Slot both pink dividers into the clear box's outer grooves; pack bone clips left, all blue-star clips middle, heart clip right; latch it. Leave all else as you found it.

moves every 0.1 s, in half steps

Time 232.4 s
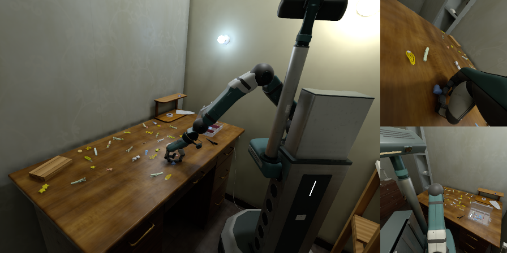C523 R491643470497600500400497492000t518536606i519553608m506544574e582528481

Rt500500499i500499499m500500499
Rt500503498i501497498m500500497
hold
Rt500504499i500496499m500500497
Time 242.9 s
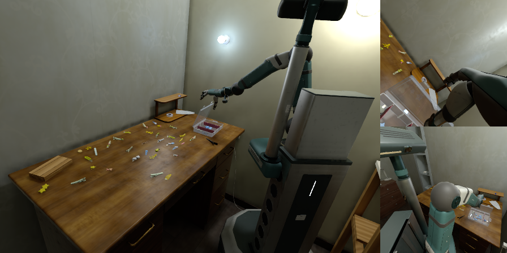C523 R537595577476588541421458544088t516497624i521599626m504600625e626506500

R500532500t499513500i500489500m500488500
R500538500t499512500i500489500m500488500
R502540499t500506500i500489500m500488500
R506540495t500505500i501496500m500495500
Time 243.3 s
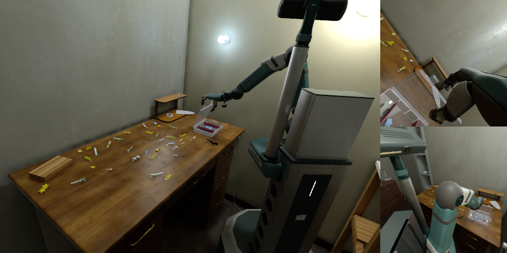C523 R537602577476588541421458544058t515511624i521584626m504585625e622507503

R516534491t500503500i501496500m500495500
R525528486t500502500i500499500m500499500
R527526485502500499500t500505500i500495500m500498500
R525530486t500501500i500499500
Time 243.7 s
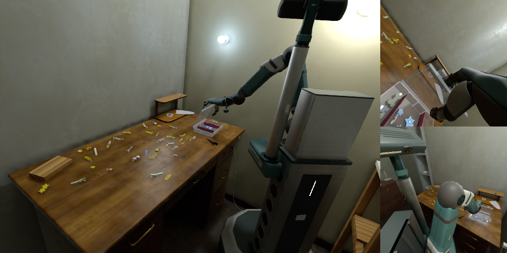C523 R541608575477588542421458544052t515514624i521581626m504581625e621508504

R522534489502500499500t500505500i500496500m500497500
R519534489t500499500i500500499m500499500
R519536489t500498500m500499500
R518538490i500501500
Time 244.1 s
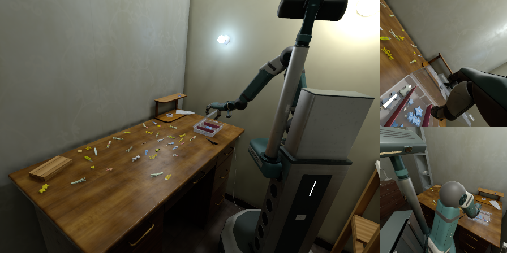C523 R545616573477588543421458544048t515516624i521579625m504579625e619509506

R515538493500500500500
R513538494
R513536494500500500500
R513534494
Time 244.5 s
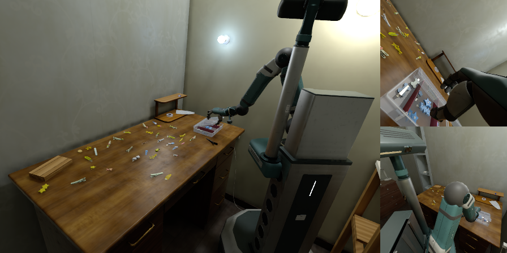C523 R548623571478588543421458544050t515514624i521579625m504579625e615511510

R510528494500500500500
R509520495
R509512495502500499500
R509510495
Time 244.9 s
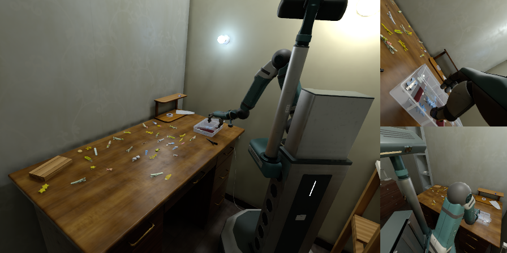C523 R550628570478587543421458544050t515514624i521579625m504579625e613513512

R509508495
R507506496
R506506498
R506506498
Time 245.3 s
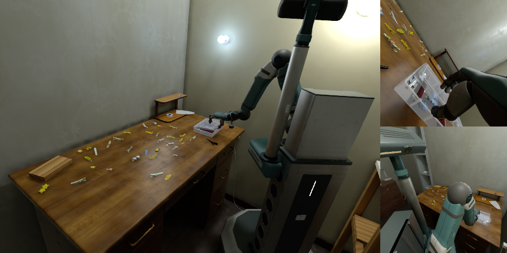C523 R551629569478587544421458544046t515518624i521579625m504579625e613513513

R506506498t500495501
R505508496t500493501
R505508496t500491501
R505508496500500500500t500489501
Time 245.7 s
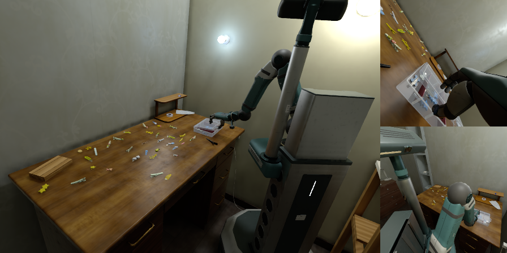C523 R552629569478587544421458544043t515521624i521579625m504579625e613513513

R507506496t501487501
R509504495t501487501
R505488496t500499500
R503476495t500504500
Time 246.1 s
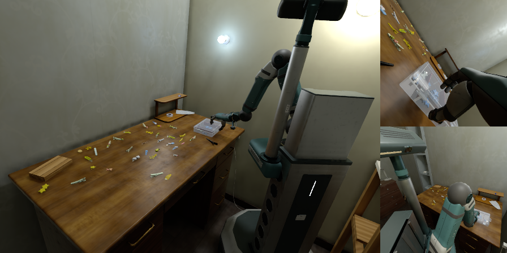C523 R553629568478587544421458544055t515509625i521579625m504579625e614512512

R497468487496498498500
R491466477492496499500
R481476469487496498500
R477492467486496496500
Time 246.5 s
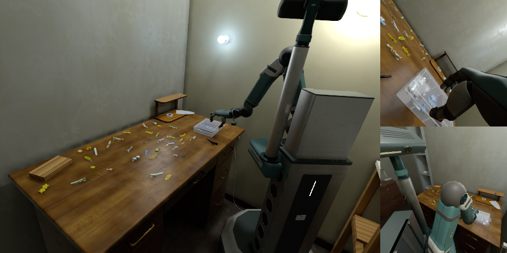C523 R552623564478589539420461545051t515513625i521579625m504579625e619509506

R478500471487496498500
R485502479492498499500
R490502485494498500500
R494502490496498498500
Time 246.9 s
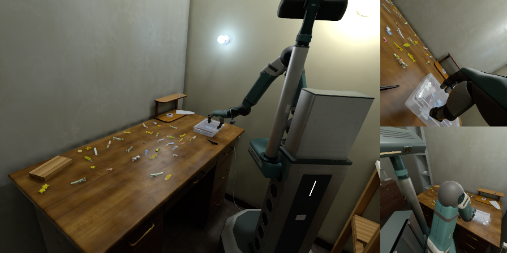C523 R548624559479592533418465546051t515513625i521579625m504579625e619508504

hold
hold
R499500498
hold
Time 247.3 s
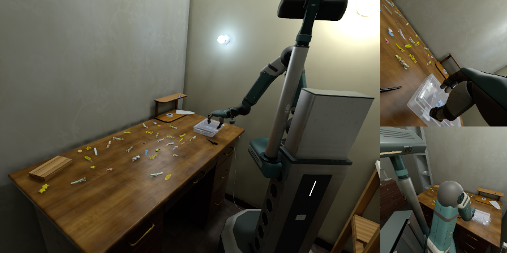C523 R548624558479593532418466546051t515513625i521579625m504579625e619508504

hold
hold
R497502503t500496500i500505500m500505500
R495504504
R497510505
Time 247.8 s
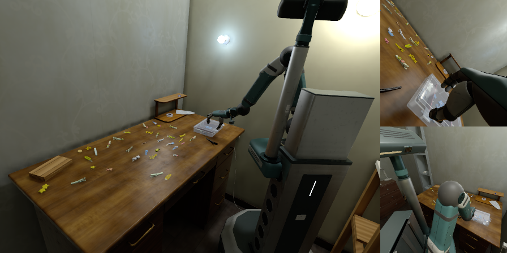C523 R547624558479593532418466546058t515510625i521583625m504583625e619508504

R500518503
R502524499
R503528497
R500522500
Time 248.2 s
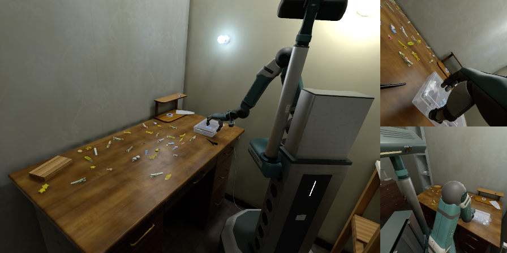C523 R548629558479593532418466546059t515510625i521584625m504584625e615510507

R498518501
R497514503
R497512503
R497510503
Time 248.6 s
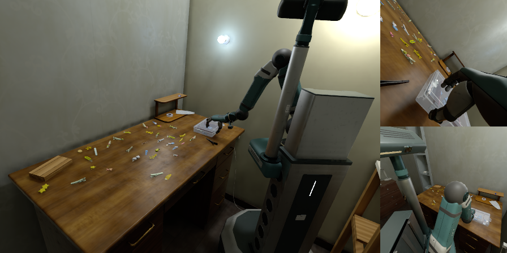C523 R547632559479593532418466546060t515509625i521584625m504584625e612512509

R498508501
R500508500
R500510500t500500499
hold
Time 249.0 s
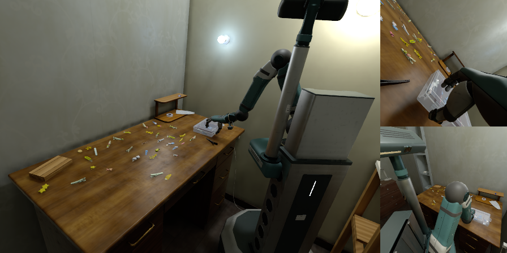C523 R547633559479592532418465546060t515509624i521585625m504584625e611513510

R498508501
R498508501499500498500
hold
hold
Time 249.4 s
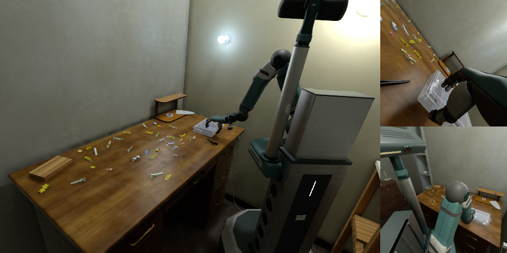C523 R547633559478592532418464546061t515509624i520585625m504584625e610513511

Rt502511501
Rt503520500
Rt502518500i501498500
Rt501513500i501495500m500498500
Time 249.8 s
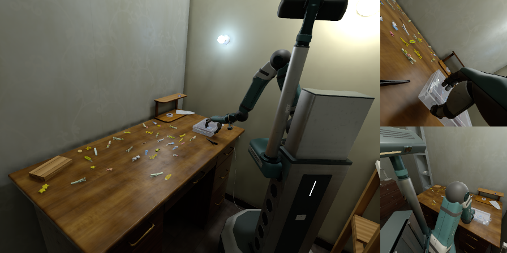C523 R547633559478592532418465546053t517519625i521588625m504586625e610513511

Rt500507500i501493500
hold
Rm500498500
hold
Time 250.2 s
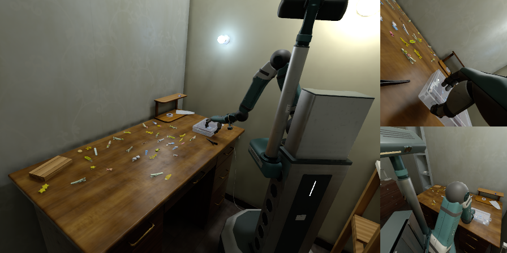C523 R547633559478592532418465546053t517519626i521588625m504586625e610513511

hold
Rt500503500i500497500m500499500
Rt500499500i500501500m501500500
Rt500498500i500502500m500502500
R501504502t500496500i500505500m500505500
R503496500496502498500t500496500
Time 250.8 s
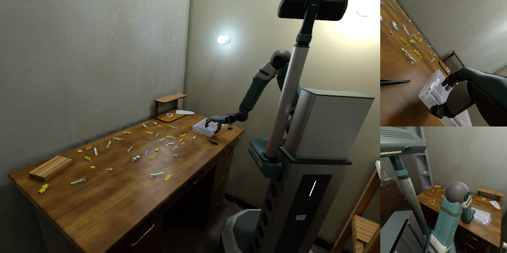C523 R547633559478592532418465546057t517517626i521590625m504588625e610513511

R506484498
R509466498496502498500t500496500i500501500m500499500
R513456502499502498500t499494499i500496500m500496500
R522458532505504496500i500492500m500494500
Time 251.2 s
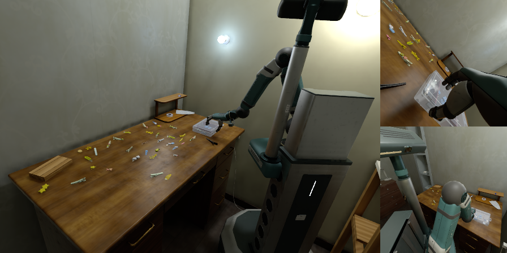C523 R548628559480593530419467548063t516512626i521592625m504589625e616510506

R535468565512508492500t499497499
R541484591518508490500
R543496597519508489500
R539506585517506489500
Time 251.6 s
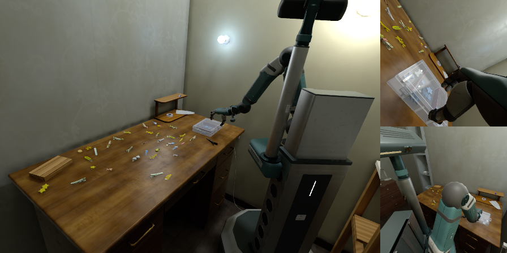C523 R555623575487590541419467549061t516509625i521585625m504585625e620509509

R531510568513506491500
R521516543509504495500
R513522521
R508528506
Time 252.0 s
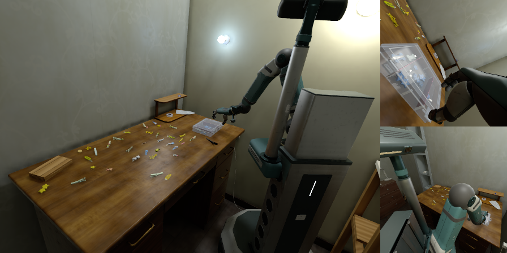C523 R560627584492588547419467549060t515509625i521585625m504585625e618512515

R506528500
R502524499
R498518501
R497514503
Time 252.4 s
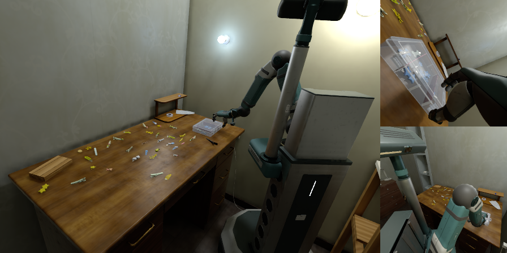C523 R560631585492588547419467549061t515509625i521585625m504585625e615514518

R497512503
R497510500
R497512500
R498514501
